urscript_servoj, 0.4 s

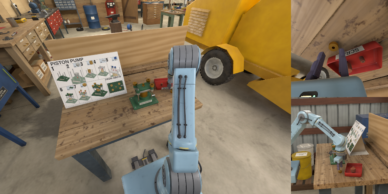R joints 23 37 -9 88 -11 64 -21, 553 -269 47, 0 0 -100, 51 86 0, 38. Torso joints 380. Base. Camera 16 153 573, 67 -28 -69, -38 -92 0
servoj([0.3947, 0.6453, -0.1612, 1.5439, -0.1881, 1.1200, -0.3594])
rq_move(119)
set_torso([0.380])
set_base([0.000, 0.000, 0.0000])

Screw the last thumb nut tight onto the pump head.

servoj([0.3981, 0.6725, -0.1567, 1.5667, -0.1640, 1.0602, -0.3450])
rq_move(117)
